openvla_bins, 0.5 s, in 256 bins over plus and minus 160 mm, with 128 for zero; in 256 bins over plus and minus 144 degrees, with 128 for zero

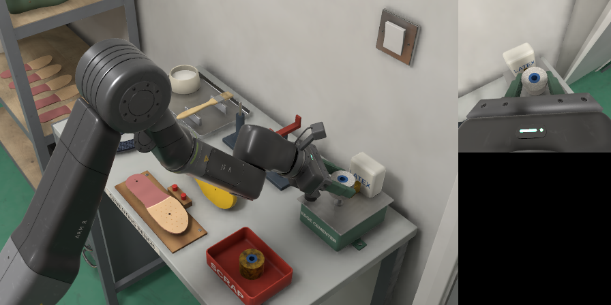R 233 61 1176, 81 32 49, 19 65 -74, 48. Base. Camera 953, -1 -75 -66

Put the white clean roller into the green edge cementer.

128 144 142 128 128 128 99 128 128 128
